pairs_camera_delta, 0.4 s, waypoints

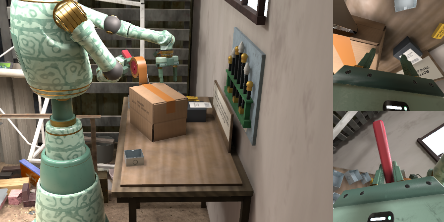R -184 -271 2259, 64 -40 65, 19 -75 -64, 22. L 10 -162 2165, 6 98 19, 87 -15 46, 70. Base. Camera 1693, 2 -92 -38

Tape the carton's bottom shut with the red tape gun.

R: position x=+2 y=+32 z=+11 rotation rx=-1.5 ry=+0.7 rz=-0.6 grip=-22 | L: position x=+1 y=+11 z=+4 rotation rx=+0.9 ry=+0.3 rz=-1.0 grip=-1 | base forward=+0 left=+0 turn_left=+0.0
